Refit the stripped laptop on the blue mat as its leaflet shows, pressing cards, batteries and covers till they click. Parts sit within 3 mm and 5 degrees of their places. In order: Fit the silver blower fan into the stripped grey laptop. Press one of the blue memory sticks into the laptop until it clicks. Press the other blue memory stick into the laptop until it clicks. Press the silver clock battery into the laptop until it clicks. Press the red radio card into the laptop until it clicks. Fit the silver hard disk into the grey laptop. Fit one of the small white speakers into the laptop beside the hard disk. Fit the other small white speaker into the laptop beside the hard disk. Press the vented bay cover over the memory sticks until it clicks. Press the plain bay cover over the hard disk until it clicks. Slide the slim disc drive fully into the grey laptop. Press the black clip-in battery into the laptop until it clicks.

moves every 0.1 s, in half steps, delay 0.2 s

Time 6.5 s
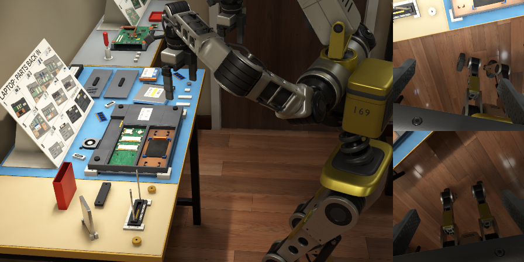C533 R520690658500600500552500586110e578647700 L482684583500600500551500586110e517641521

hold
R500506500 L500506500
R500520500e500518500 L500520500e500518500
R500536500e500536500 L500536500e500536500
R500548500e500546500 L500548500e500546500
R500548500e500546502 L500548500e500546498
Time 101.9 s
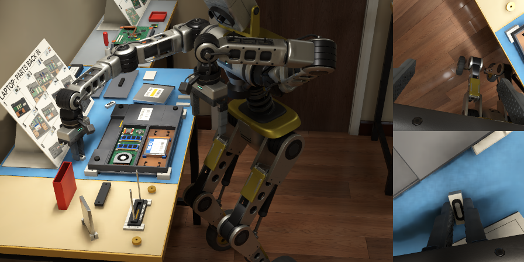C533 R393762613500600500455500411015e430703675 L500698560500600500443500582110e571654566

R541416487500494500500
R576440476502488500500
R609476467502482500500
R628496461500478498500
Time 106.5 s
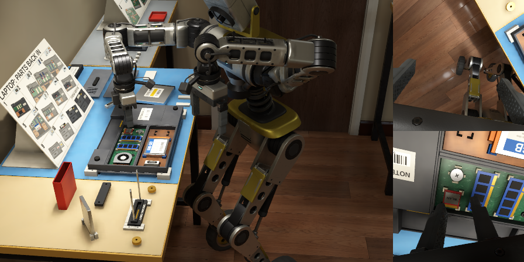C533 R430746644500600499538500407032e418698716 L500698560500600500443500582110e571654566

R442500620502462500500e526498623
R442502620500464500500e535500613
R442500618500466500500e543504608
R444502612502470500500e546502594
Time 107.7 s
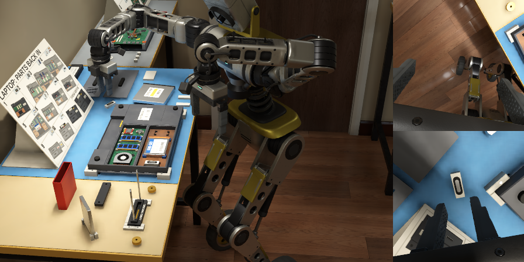C533 R406748695500600500577500436032e434700761 L500698560500600500443500582110e571654566

R504512500
R504524504500502500500
R505530506
R505530506500502500500
R506530504
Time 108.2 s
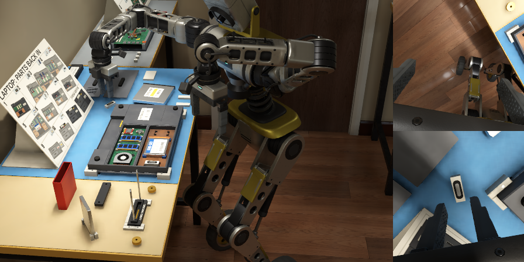C533 R406752695500600500577500436032e435700762 L500698560500600500443500582110e571654566

R506530504500502500500
R504530504
R502530502
R502524500
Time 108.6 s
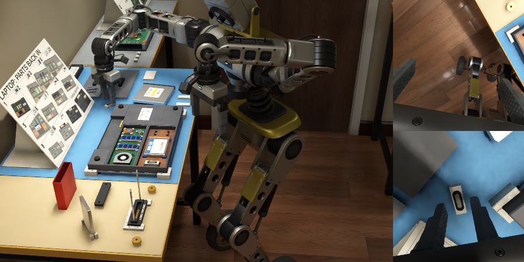C533 R407758696500600500576500435032e436701763 L500698560500600500443500582110e571654566

R500516500
hold
R500502500
hold
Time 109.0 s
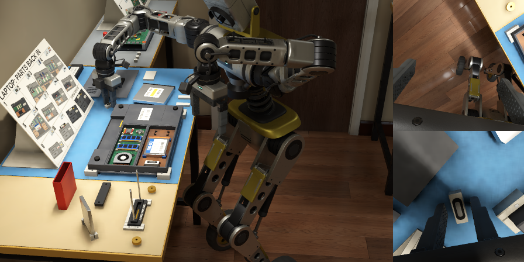C533 R408762696500600500576500435032e436702763 L500698560500600500443500582110e571654566

hold
R500500500500500500468
hold
hold
hold
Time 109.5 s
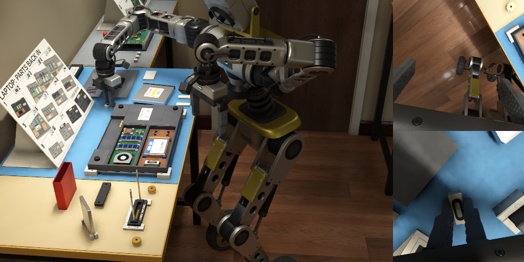C533 R408762696500600500576500435015e436702763 L500698560500600500443500582110e571654566

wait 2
R502480498
R506458495500502500500
R520438476500510500500
R540430453500518500500
R562442431502530500500e464484453 Le498500500
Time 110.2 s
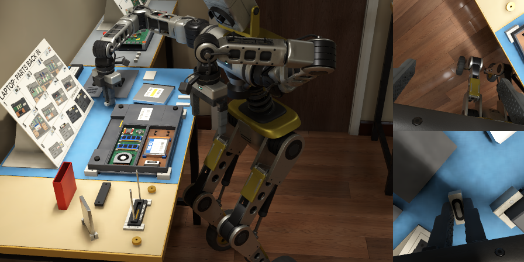C533 R409756696500600500575500434015e435701762 L500698560500600500443500582110e571654566

R577464414502538498500e455484434
R584484405500546498500
R584496403498550500500
R586500403498552500500
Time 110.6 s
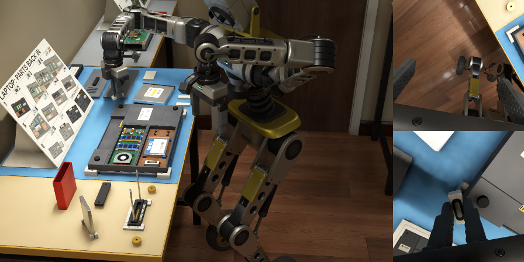C533 R422746680500600501558501418015e426698749 L500698560500600500443500582110e571654566

R586500403500552500500e464492383
R586502403500552498500e475488373 Le500504498
R584502403498550498500e486490374
R580506408498544500500e498494377
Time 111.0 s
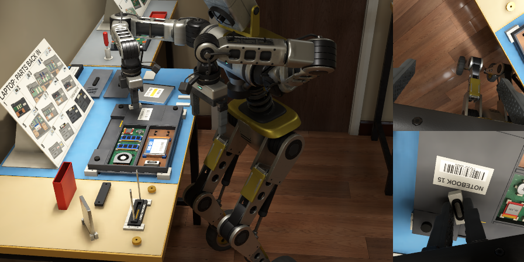C533 R441745659499600501524501403015e419697724 L500698560500600500443500582110e571654566

R573508418498538500500
R555516440500528500500
R535520463500516500500
R516514481
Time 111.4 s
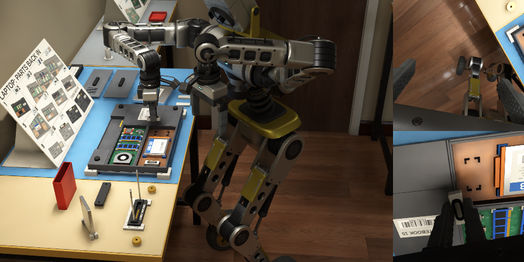C533 R457747641500600500494500400015e420696700 L500698560500600500443500582110e571655566

R504504494498502500500
R500500500
hold
R500502500
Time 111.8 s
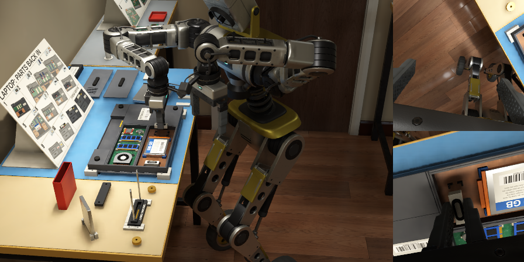C533 R460749637500600500489500401015e420697697 L500698560500600500443500582110e571655566

R500510500
R500520500
R500524500
R500520500
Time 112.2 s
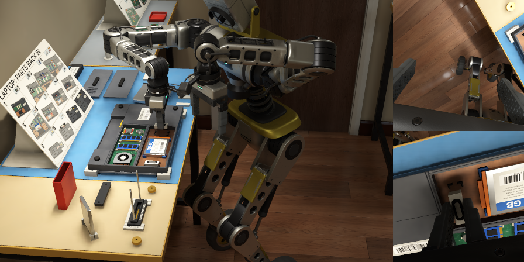C533 R460751637500600500489500401015e420698697 L500698560500600500443500582110e571655566

R500514500
R500510500
R500508500
R500508500
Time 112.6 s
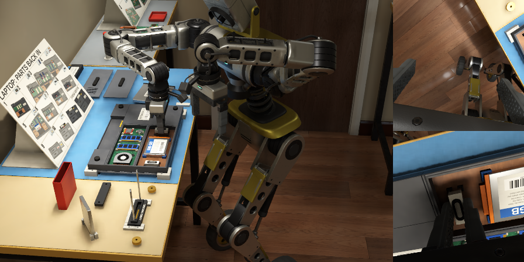C533 R460754637500600500489500401015e420700697 L500698560500600500443500582110e571655566

R500508500
R500506500
hold
hold
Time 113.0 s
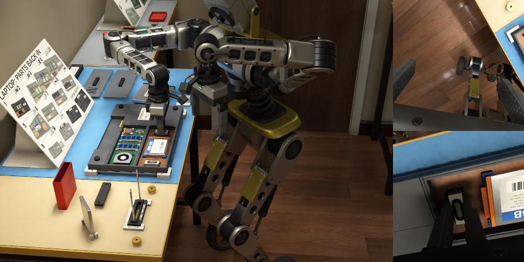C533 R460756637500600500489500401015e420700697 L500698560500600500443500582110e571655566

R500502500500500498510
R500500500500500500508
R500500500500500500500
hold
hold
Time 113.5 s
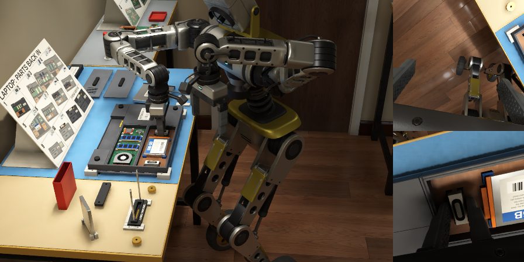C533 R460756637500600500489500401023e420701697 L500698560500600500443500582110e571655566

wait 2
R500480500
R496462506500498500500
R477454532500490500500
R455460562500478500509
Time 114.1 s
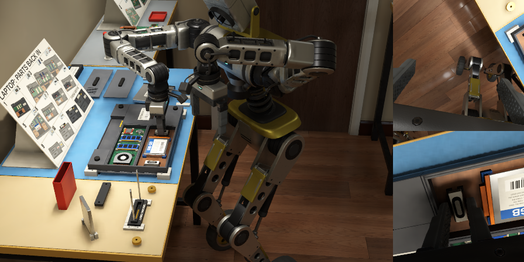C533 R460752638500600500489500401023e420699698 L500698560500600500443500582110e571655566

R436474587500468500500
R427488600500460500500
R425496606502454500500
R425500606502452500500
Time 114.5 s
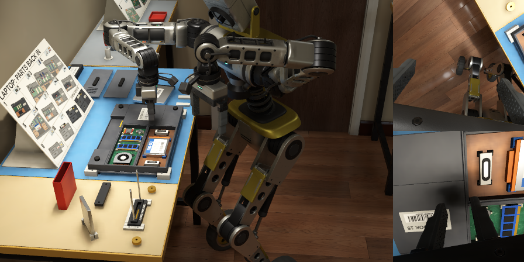C533 R448746654500600499511499401032e419697720 L500698560500600500443500582110e571655566

R423502604502450500500
R423502606500448500500e552502625
R423500606500446500500e559496611
R423498606502444500500
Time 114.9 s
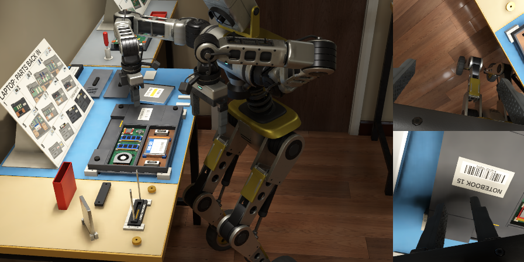C533 R432746677500600500546499411032e426699749 L500698560500600500443500582110e571655566

R423500606502444502500
R423502606500446502500
R423500604500446500500
R423500604502446500500
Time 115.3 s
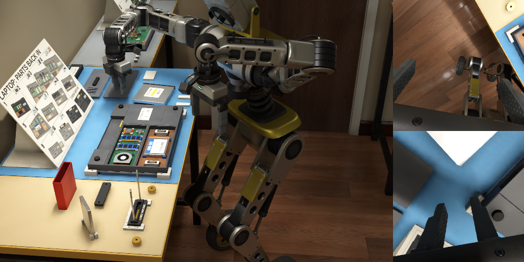C533 R415746699500600499576499436032e440699767 L500698560500600500443500582110e571655566

R423500604502450502500
R423500604500452502500
R426500598500458500500
R434500589502464500500
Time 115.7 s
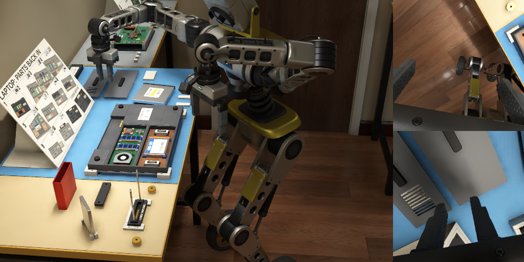C533 R399746722500600499595500467032e448699774 L500698560500600500443500582110e571655566

R450500568502472502500
R466500547502482502500
R482500523
R494500505500496500500
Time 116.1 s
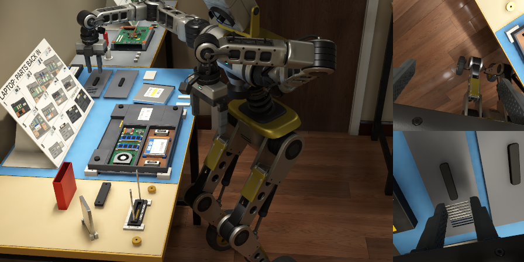C533 R388746737500600500599500487032e449699775 L500698560500600500443500582110e571655566

hold
hold
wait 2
R498500498
hold
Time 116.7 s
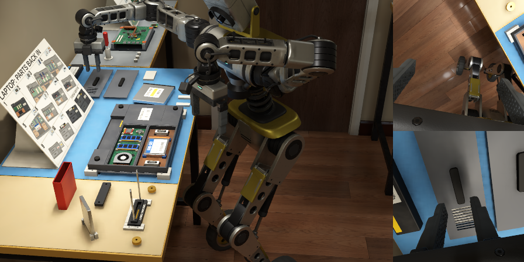C533 R387746738500600500599500489032e449699775 L500698560500600500443500582110e571655566

hold
hold
R502516504
R501532508
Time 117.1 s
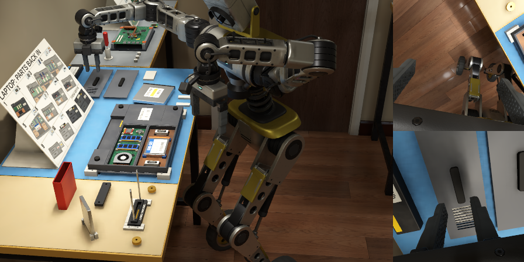C533 R387746738500600500599500489032e448699775 L500698560500600500443500582110e571655566

R503542510500502500500
R501544510
R501542506
R500534502
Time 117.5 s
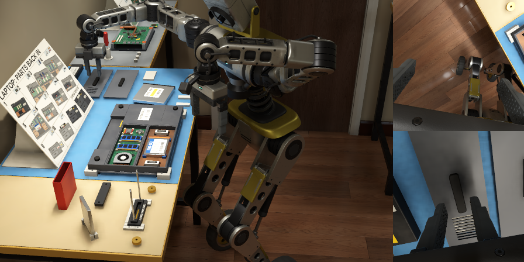C533 R387754740500600500599500488032e450699776 L500698560500600500443500582110e571655566

R500524500
R500514500
hold
R500502500
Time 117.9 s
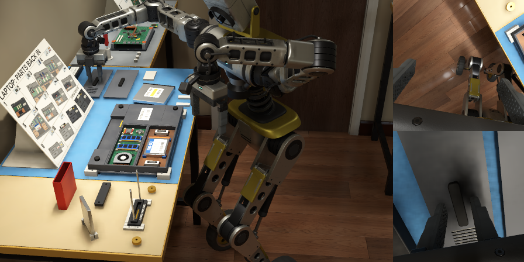C533 R387760740500600500599500488032e450700776 L500698560500600500443500582110e571655566

hold
hold
R500500500500500500468
hold
hold
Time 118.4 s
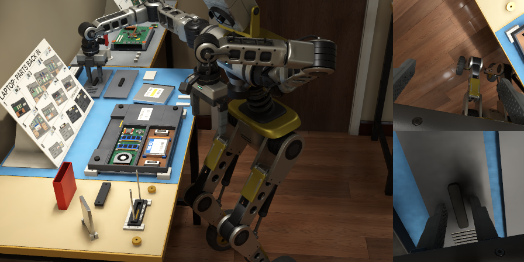C533 R387760740500600500599500488030e450700776 L500698560500600500443500582110e571655566

hold
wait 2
R502482500
R508462497
R533444489
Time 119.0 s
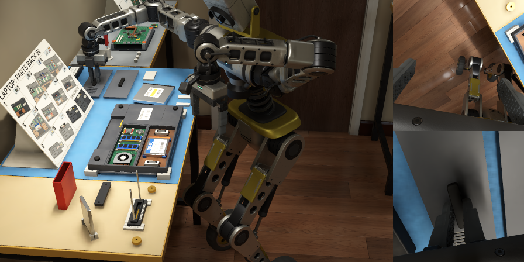C533 R388760740500600500599500488013e450699776 L500698560500600500443500582110e571655566

R560438481e532500523
R585448467e540502525
R603468450e538504523
R604486434e525502516
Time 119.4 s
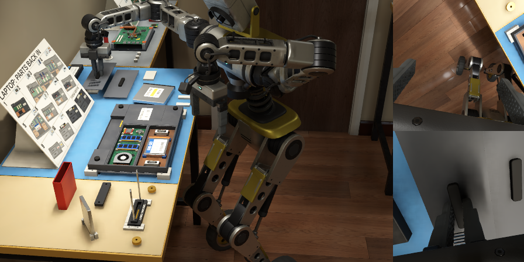C533 R396748737499600500599501488013e456699780 L500698560500600500443500582110e571655566

R597496422e504502502
R582500407
R565502393
R546502381
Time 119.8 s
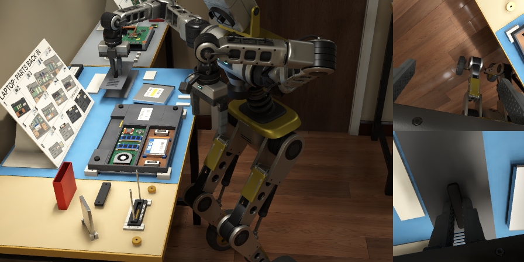C533 R417745722499600500599501488013e457699780 L500698560500600500443500582110e571655566

R531502376
R515500373e402498405
R505500374e407494392
R495500373e418492383 Le500496500
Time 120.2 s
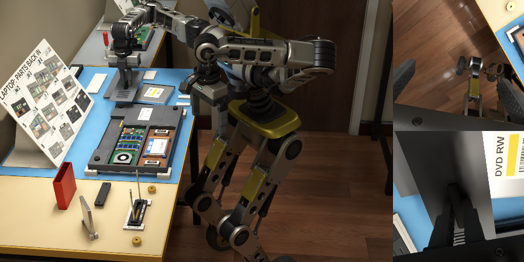C533 R426745698500600500599500488013e437699765 L500698560500600500443500582110e571655566

R491502373
R489500373
R490500375
R492500375
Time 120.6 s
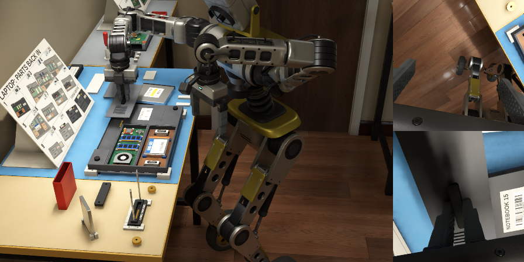C533 R425746671500600501599500488013e422698739 L500698560500600500443500582110e571654566

R498500375
R507500374e496490377
R518500377
R531502388
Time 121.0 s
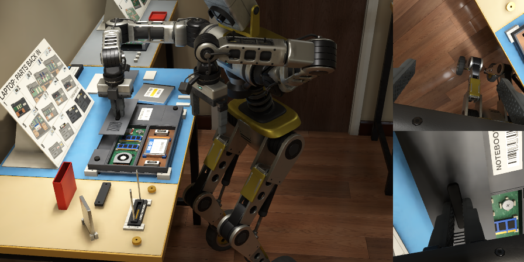C533 R424746644501600501599499488013e418698712 L500698560500600500443500582110e571655566

R538504405
R536508431
R528510456
R516508479
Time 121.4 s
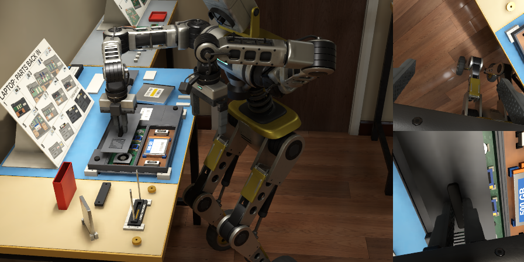C533 R431746622500600500599500488013e422697692 L500698560500600500443500582110e571655566

hold
hold
hold
hold
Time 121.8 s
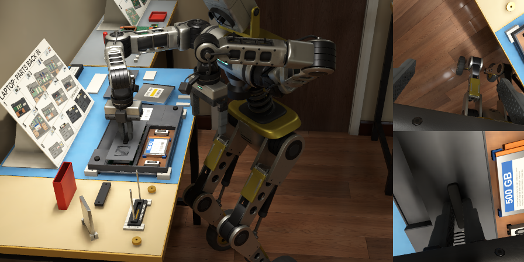C533 R434748618500600500599500488013e423698689 L500698560500600500443500582110e571655566

hold
R500500502
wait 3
R500506500
R500514502
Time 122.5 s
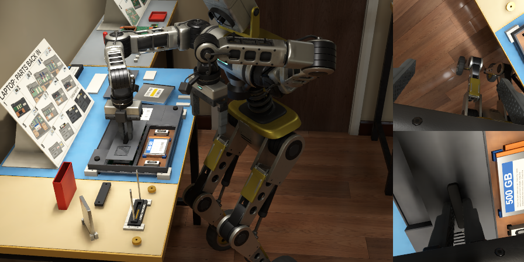C533 R434748618500600500599500488013e423698689 L500698560500600500443500582110e571655566

R500518502
R500514500
R500510500
R500510500
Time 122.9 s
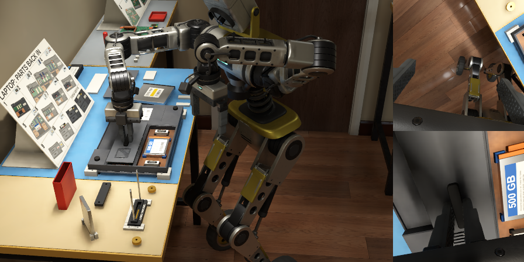C533 R434751618500600500599500488013e423699689 L500698560500600500443500582110e571655566

R500510500
R500512500
R500516500
R500524500
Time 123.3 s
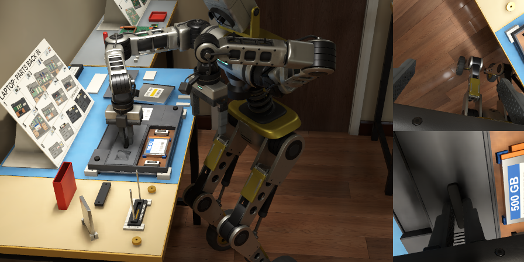C533 R434752618500600500599500488013e423700689 L500698560500600500443500582110e571655566

R500526500
R500528500
hold
hold
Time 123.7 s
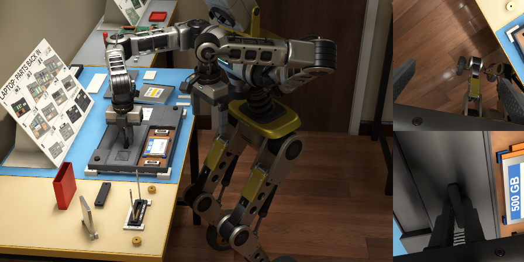C533 R434752618500600499599500488013e423700689 L500698560500600500443500582110e571655566

R500512502
R500500502502500500511
R500498502
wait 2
R500498498
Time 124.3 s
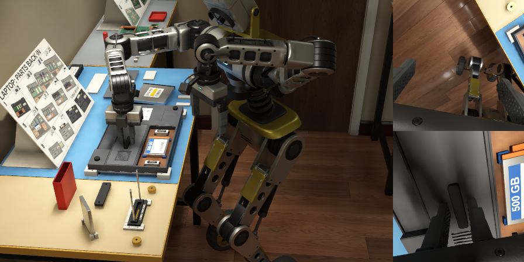C533 R433752618500600500599500488024e423700689 L500698560500600500443500582110e571655566

hold
hold
hold
R499486506
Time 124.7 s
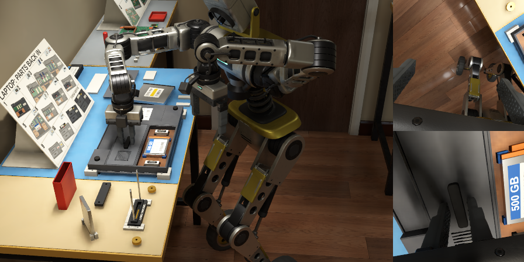C533 R433752618500600500599500488024e423700689 L500698560500600500443500582110e571655566

R498472518500500500508
R492470549
R485480581
R481490605
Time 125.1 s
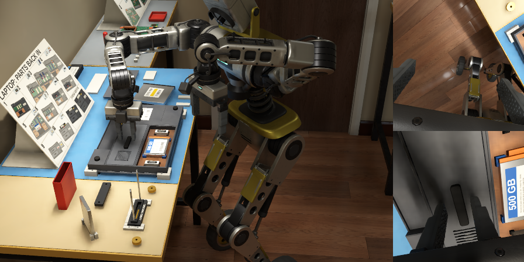C533 R433748623499600500599501488032e421698694 L500698560500600500443500582110e571655566

R480494617
R480498621
R480500621
R478502621
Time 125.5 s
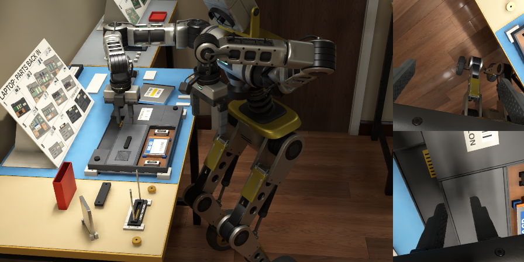C533 R429746646499600500599501488032e418698718 L500698560500600500443500582110e571655566

R478502621
R480500623e542498626
R480500623
R480500621
